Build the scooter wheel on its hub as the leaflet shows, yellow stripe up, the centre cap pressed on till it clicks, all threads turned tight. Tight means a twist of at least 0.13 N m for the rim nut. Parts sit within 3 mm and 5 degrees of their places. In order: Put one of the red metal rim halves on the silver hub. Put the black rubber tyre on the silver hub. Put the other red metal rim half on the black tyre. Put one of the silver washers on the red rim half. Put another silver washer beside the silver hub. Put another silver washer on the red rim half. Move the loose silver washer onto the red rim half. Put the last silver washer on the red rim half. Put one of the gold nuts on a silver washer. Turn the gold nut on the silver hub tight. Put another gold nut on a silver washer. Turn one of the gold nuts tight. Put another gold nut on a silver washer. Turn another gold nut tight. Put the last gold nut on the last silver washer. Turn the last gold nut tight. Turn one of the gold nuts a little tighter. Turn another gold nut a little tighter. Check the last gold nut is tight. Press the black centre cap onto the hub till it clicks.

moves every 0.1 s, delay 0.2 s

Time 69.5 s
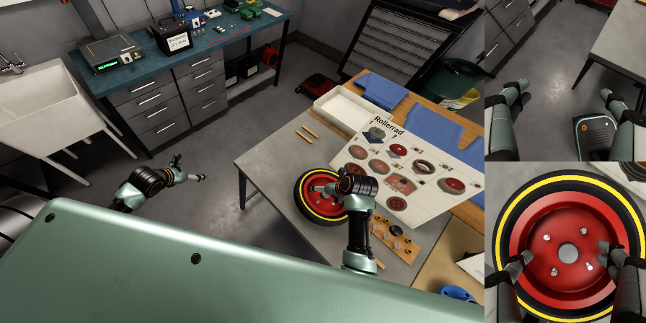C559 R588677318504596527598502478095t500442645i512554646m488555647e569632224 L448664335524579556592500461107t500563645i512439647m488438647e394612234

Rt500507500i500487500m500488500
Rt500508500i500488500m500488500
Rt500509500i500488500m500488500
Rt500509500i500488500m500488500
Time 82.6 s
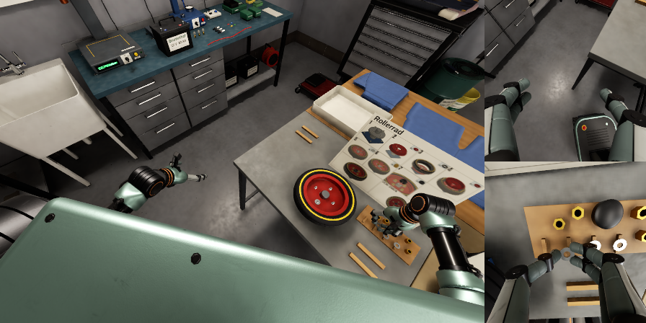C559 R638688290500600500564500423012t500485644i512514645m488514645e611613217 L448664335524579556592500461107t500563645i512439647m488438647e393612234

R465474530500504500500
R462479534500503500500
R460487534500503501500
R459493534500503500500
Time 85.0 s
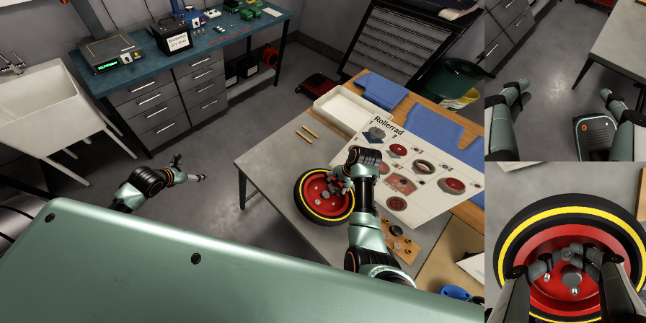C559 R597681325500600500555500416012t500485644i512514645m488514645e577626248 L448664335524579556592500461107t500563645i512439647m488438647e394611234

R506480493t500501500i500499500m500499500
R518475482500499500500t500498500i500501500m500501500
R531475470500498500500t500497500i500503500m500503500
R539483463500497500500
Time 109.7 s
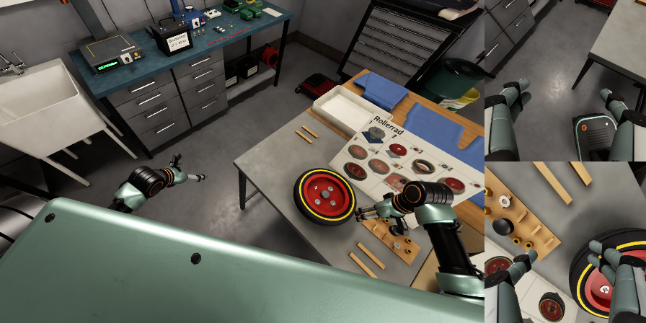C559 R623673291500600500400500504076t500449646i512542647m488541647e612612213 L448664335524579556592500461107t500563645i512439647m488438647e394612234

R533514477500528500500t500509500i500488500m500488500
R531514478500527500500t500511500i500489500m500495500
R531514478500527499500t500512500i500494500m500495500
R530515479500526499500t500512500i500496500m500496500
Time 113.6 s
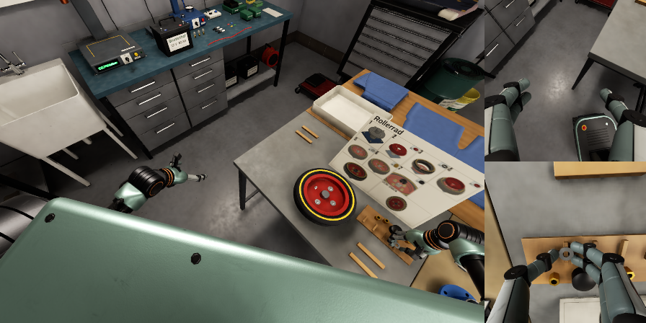C559 R655695271500600500434500575017t500482646i512516647m488516647e619604208 L448664335524579556592500461107t500563645i512439647m488438647e394612234

R477476517500494500500t500511495i500492497m500492497
R466470526500485500500t500514494i500490496m500490496
R460470530500476500500
R457472532500470500500i500490497m500491497
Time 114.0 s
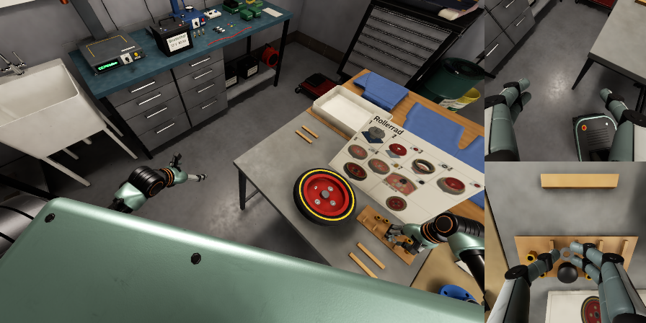C559 R647688276500600500429500571013t500485644i512515646m488514646e619603207 L448664335524579556592500461107t500563645i512439647m488438647e393612234

R456475533500468500500
R458478532500469500500
R457480532500468501500i500490496
R456481533500467501500
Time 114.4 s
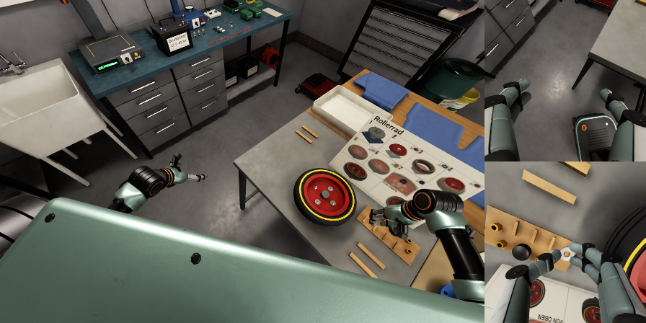C559 R629677290500600500406500533012t500485644i512514646m488514646e615610211 L448664335524579556592500461107t500563645i512439647m488438647e394612234

R456483534500468500500
R455486534500468500500
R454490534500468500500
R455494534500468500500
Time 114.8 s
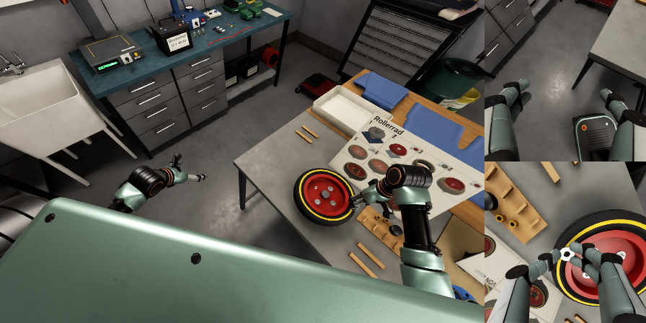C559 R609669305500600500401500484011t500485644i512514646m488514646e599622226 L448664335524579556592500461107t500563645i512439647m488438647e394612234

R455501534500468500500
R458510531500470499500
R468518523501478499500
R479524515501487500500
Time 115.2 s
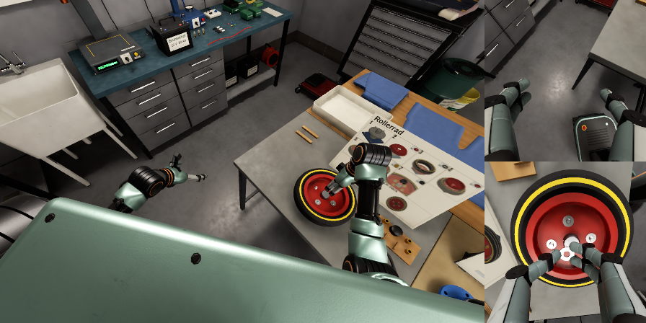C559 R588669322500600499424500435011t500485644i512514646m488514646e570628247 L448664335524579556592500461107t500563645i512439647m488438647e394612233

R490522506
R498515501
R500508499
R500503499500500500500
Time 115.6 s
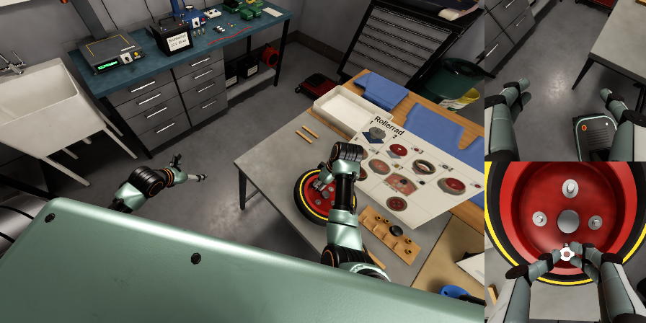C559 R582677327500600500432500427011t500485644i512514646m488514646e564628249 L448664335524579556592500461107t500563645i512439647m488438647e394611233

hold
hold
hold
hold
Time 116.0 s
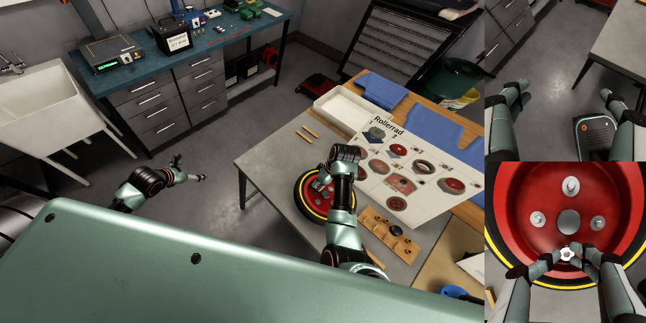C559 R581679327500600500432500427011t500485644i512514646m488514646e564628250 L448664335524579556592500461107t500563645i512439647m488438647e394611234

hold
hold
R502500498
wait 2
R501499499
hold
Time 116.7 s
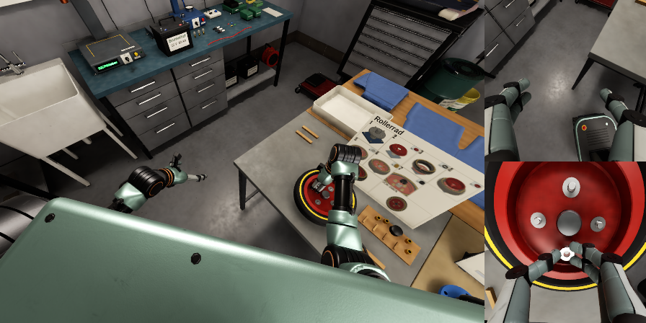C559 R582679327500600500432500427011t500485644i512514646m488514646e564628249 L448664335524579556592500461107t500563645i512439647m488438647e394612234

hold
R500500499
R500502499
R500502499
R500502498
hold
R500501499t500510496i500490496m500490496
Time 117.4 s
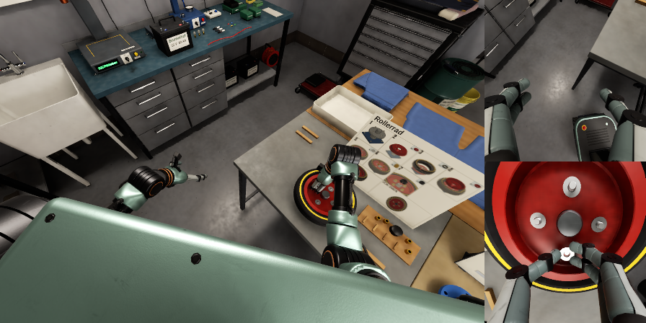C559 R582680327500600500432500427011t500485644i512514646m488514646e564628249 L448664335524579556592500461107t500563645i512439647m488438647e394612234

hold
hold
hold
R501500499t500505498i500495498m500495498
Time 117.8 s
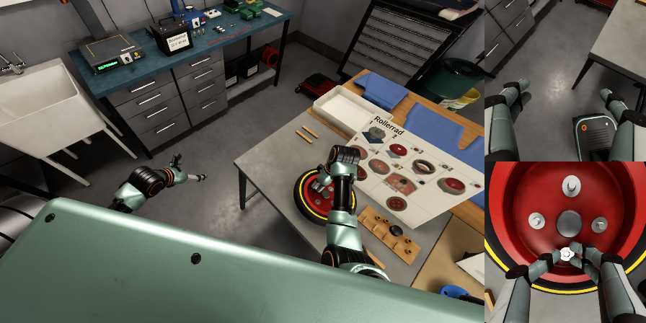C559 R582681327500600500432500427011t500485644i512514646m488513646e564628249 L448664335524579556592500461107t500563645i512439647m488438647e394612234

R501501499500499500500t500501500i500500501m500500501
Rt500499500i500502500m500502500
R500500499500499500500t500498500i500503500m500503500
R500500498500498500500
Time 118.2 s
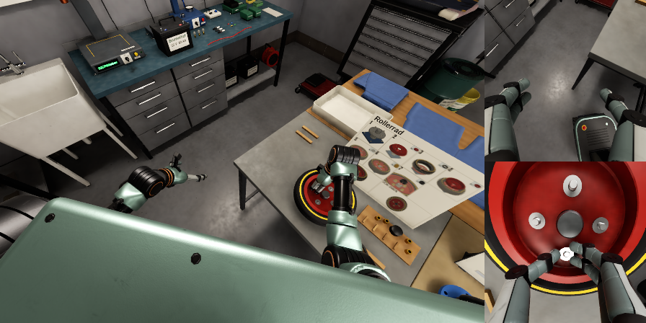C559 R582681327500600500432500426013t500484645i512515646m488514646e564628249 L448664335524579556592500461107t500563645i512439647m488438647e394612234

R501497498
R503489498501501500500t500499500
R508480496501503500500i500501500m500501500
R524475488t500499500m500502500
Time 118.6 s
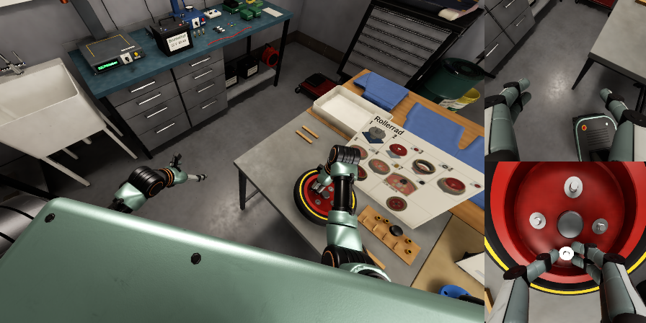C559 R582680326500600500434500425017t500482645i512517646m488517646e564628249 L448664335524579556592500461107t500563645i512439647m488438647e394612234

R540474480t500499500i500501500
R550482476499501501500t500498500i500501500
R554492475
R556500475500501500500
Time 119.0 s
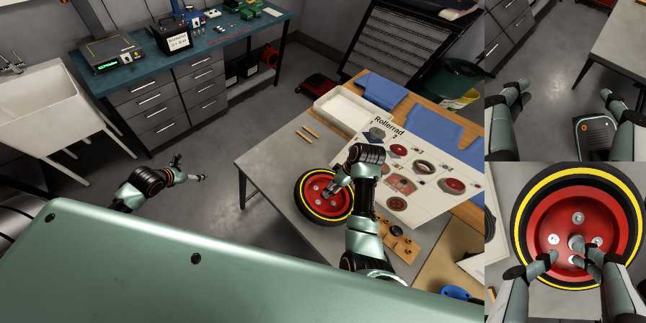C559 R595670321500600500432501427020t500481645i512518646m488518646e575628245 L448664335524579556592500461107t500563645i512439647m488438647e394611233

R555505474
R554509474500501500500
R552513475500502500500
R552518476
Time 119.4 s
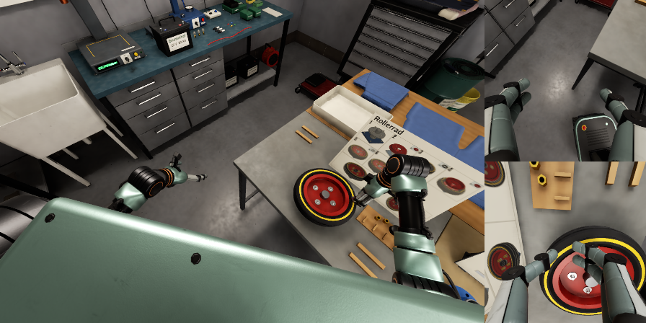C559 R618671310500600500431500428022t500480645i512518646m488518646e597622235 L448664335524579556592500461107t500563645i512439647m488438647e393611234

R548523477
R539525481501501500500
R527524487
R514519493
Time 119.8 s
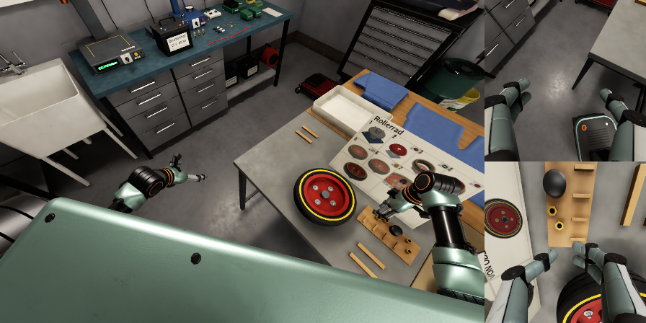C559 R641680300500600500429499429022t500480645i512518646m488518646e610614227 L448664335524579556592500461107t500563645i512439647m488438647e393612234

R505513496
R501507498
R500503499
hold
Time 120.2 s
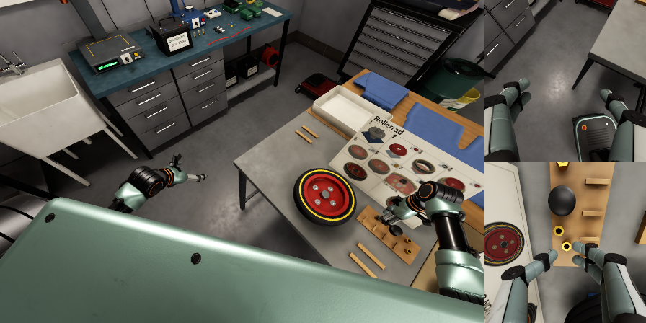C559 R647688297500600500429500430022t500480645i512518646m488518646e611614228 L448664335524579556592500461107t500563645i512439647m488438647e394612234

hold
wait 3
R498499499
hold
hold
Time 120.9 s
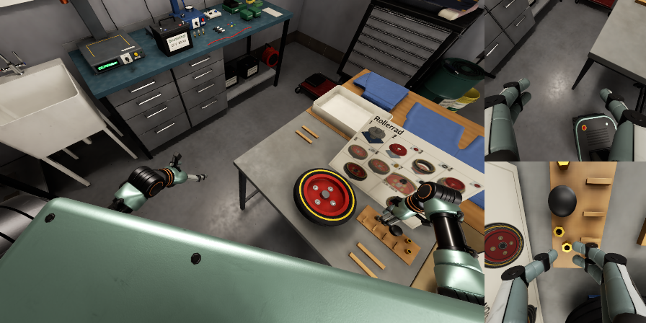C559 R647688298500600500429500430022t500480645i512518646m488518646e611614228 L448664335524579556592500461107t500563645i512439647m488438647e394612234

R499498500
hold
R500500499
R500504499
R499508499
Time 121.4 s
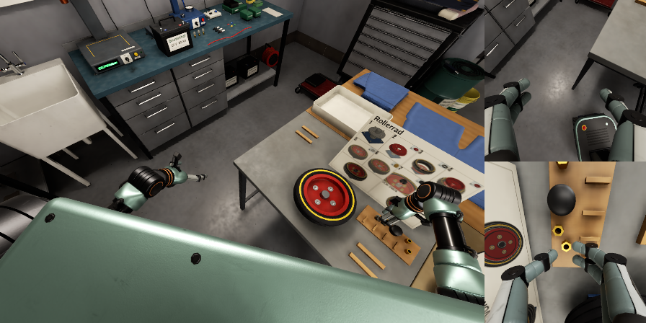C559 R646688298500600500429500430022t500480645i512518646m488518646e611614228 L448664335524579556592500461107t500563645i512439647m488438647e394612234

R499511499
R500511499
R499510499
R499506499
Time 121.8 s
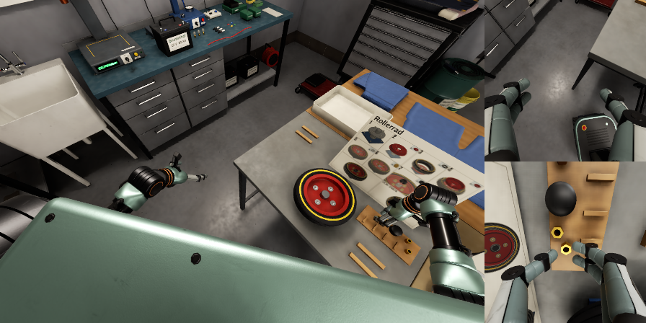C559 R646692298500600500429500430022t500480645i512518646m488518646e610615229 L448664335524579556592500461107t500563645i512439647m488438647e394612234

R500502499
R500500500
hold
hold
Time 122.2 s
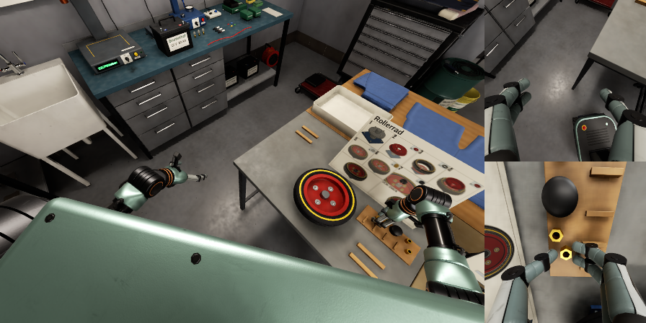C559 R646695298500600500429500430022t500480645i512518646m488518646e609616231 L448664335524579556592500461107t500563645i512439647m488438647e394612234

Rt500503500i500497500m500497500
R500499499500499500500i500496500m500496500
Rt500504500
R499499499500499500500t500503500i500496500m500496500
Rt500503500i500496500m500496500
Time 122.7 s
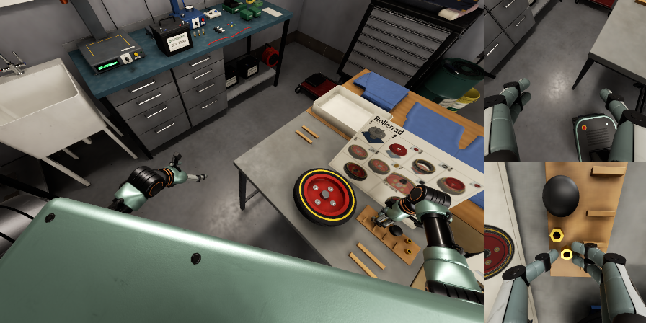C559 R646695298500600500429500429018t500482645i512517646m488517646e608616231 L448664335524579556592500461107t500563645i512439647m488438647e394612234

R499497499500499500500t500503500i500496500m500496500
R498489499500500500500t500501500i500496500m500496500
R495479500500502500500t500499500i500501500m500496500
R484466502500499500500i500501500m500495500
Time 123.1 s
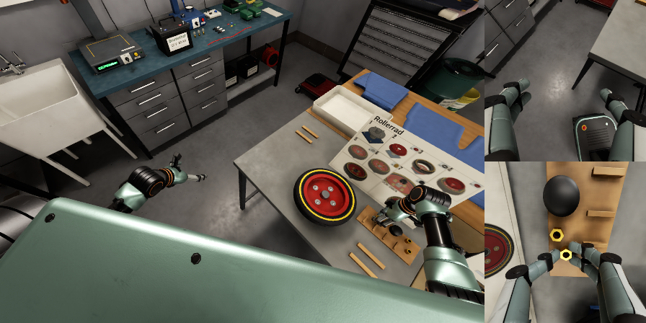C559 R646695298500600500430500428011t500485645i512513647m488513646e608616231 L448664335524579556592500461107t500563645i512439647m488438647e394612234

R471458505500495500500t500499500m500495500
R460461507500493500500m500494500
R451469509500491500500t500503499i500497499m500498499
R447477511500491500500t500509497i500494498m500496497
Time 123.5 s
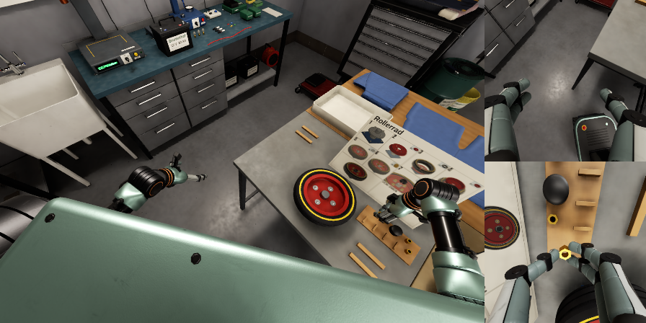C559 R639682299500600500432500427011t500483645i512513647m488509647e610614225 L448664335524579556592500461107t500563645i512439647m488438647e393612234

R444483512499491501500t500514495i500490496m500493496
R443489511499491501500t500513495
R442493511500491500500t500510496i500491497
R442497511500491500500t500507498i500493498m500494498
